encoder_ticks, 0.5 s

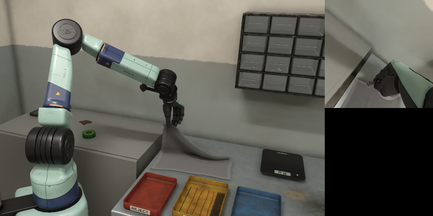R joints 118 -36 109 107 77 58 -87, 508 147 123, -2 -2 -100, 71 71 -3, 0, tips 14 37 124, 22 50 126, 3 50 125, -13 47 121, -28 49 110. Camera -25 -921 624, 40 85 -34, 91 -42 2
3391,1641,3283,3261,2921,2707,1056,0,14,37,124,22,50,126,3,50,125,-13,47,121,-28,49,110

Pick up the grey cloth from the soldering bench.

3471,1616,3357,3416,3063,2673,811,0,21,79,100,18,25,112,5,38,118,-13,47,121,-28,49,110
